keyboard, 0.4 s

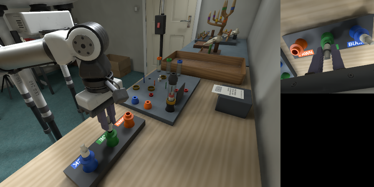R -103 273 279, -1 100 1, -54 1 -84, 19. Camera 387, -2 54 84, 100 4 0

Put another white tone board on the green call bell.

> a1 f6 x6
